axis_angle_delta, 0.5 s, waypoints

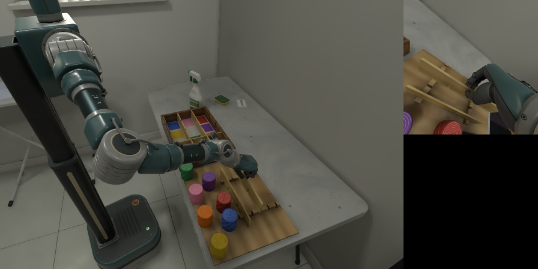R 487 -485 148, 9 -2 -100, 97 -22 9, 1, tips 15 38 124, 24 54 125, 6 54 125, -10 42 56, -22 42 51. Base. Camera 47 -879 815, 41 66 -63, 85 -53 0

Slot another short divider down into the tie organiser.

position: 1.4 17.0 2.0; rotation: -0.01 0.00 1.00 33.9; gripper: 0.0; thumb: 0.1 1.2 -0.4; index: -0.1 -0.5 -0.2; middle: 0.0 -0.6 -0.3; ring: 0.0 -0.1 0.0; little: 0.0 0.0 0.0
base: 0.0 0.0 0.0
